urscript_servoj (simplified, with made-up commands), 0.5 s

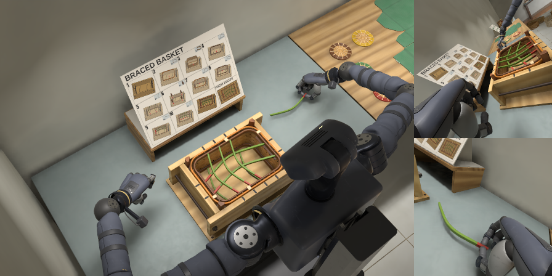R joints 49 75 -78 73 142 -37 -54, 503 -460 781, -4 34 -94, 94 33 8, 0, tips 18 37 106, 19 52 108, 7 45 63, -10 43 56, -20 38 54. L joints 92 90 -102 110 137 -49 -69, 437 315 963, 13 -28 -95, -39 87 -31, 8, tips 18 -30 107, 18 -63 108, 6 -43 74, -10 -41 66, -21 -39 59. Torso joints 668. Base. Camera -219 554 2410, 42 -30 -86, -59 -81 0
right: servoj([0.8486, 1.3168, -1.3570, 1.2796, 2.4858, -0.6533, -0.9425])
right: rq_move(255)
right: set_thumb([0.018, 0.037, 0.106])
right: set_index([0.019, 0.052, 0.108])
right: set_middle([0.007, 0.045, 0.063])
right: set_ring([-0.010, 0.043, 0.056])
right: set_little([-0.020, 0.038, 0.054])
left: servoj([1.6079, 1.5640, -1.7750, 1.9171, 2.3965, -0.8491, -1.1982])
left: rq_move(233)
left: set_thumb([0.018, -0.030, 0.107])
left: set_index([0.018, -0.063, 0.108])
left: set_middle([0.006, -0.043, 0.074])
left: set_ring([-0.010, -0.041, 0.066])
left: set_little([-0.021, -0.039, 0.059])
set_torso([0.668])
set_base([0.000, 0.000, 0.0000])

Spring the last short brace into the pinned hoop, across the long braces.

right: servoj([0.7336, 1.2887, -1.3007, 1.1860, 2.6336, -0.6889, -1.1370])
right: rq_move(254)
right: set_thumb([0.018, 0.044, 0.102])
right: set_index([0.020, 0.046, 0.103])
right: set_middle([0.007, 0.045, 0.064])
right: set_little([-0.019, 0.038, 0.055])
left: servoj([1.6081, 1.5620, -1.7749, 1.9173, 2.3940, -0.8480, -1.1947])
left: rq_move(232)
left: set_index([0.018, -0.063, 0.107])
left: set_middle([0.006, -0.044, 0.073])
left: set_ring([-0.010, -0.041, 0.065])
left: set_little([-0.021, -0.038, 0.058])
